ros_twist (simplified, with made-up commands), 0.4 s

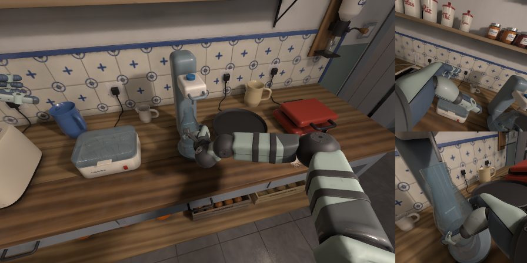R 641 -122 138, 76 49 -44, 54 -84 0, 78, tips 13 -10 103, 16 83 106, 3 78 105, -10 78 102. L 484 217 465, 52 -73 -44, -82 -57 -2, 81, tips 13 10 103, 18 -89 104, 3 -89 105, -11 -90 102. Camera 135 -20 629, 70 -18 -69, -25 -97 0

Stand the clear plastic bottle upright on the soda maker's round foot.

right_twist: {linear: {x: 0.048, y: -0.044, z: -0.007}, angular: {x: 0.02, y: -0.01, z: 0.00}}
right_gripper: {position: 0.063}
right_thumb: {thumb_x: 0.000, thumb_y: 0.000, thumb_z: 0.000}
right_index: {index_x: 0.000, index_y: 0.000, index_z: 0.000}
right_middle: {middle_x: 0.000, middle_y: 0.000, middle_z: 0.000}
right_ring: {ring_x: 0.000, ring_y: 0.000, ring_z: 0.000}
left_twist: {linear: {x: 0.000, y: -0.001, z: 0.000}, angular: {x: 0.00, y: 0.00, z: 0.00}}
left_gripper: {position: 0.081}
left_thumb: {thumb_x: 0.000, thumb_y: 0.000, thumb_z: 0.000}
left_index: {index_x: 0.000, index_y: 0.000, index_z: 0.000}
left_middle: {middle_x: 0.000, middle_y: 0.000, middle_z: 0.000}
left_ring: {ring_x: 0.000, ring_y: 0.000, ring_z: 0.000}
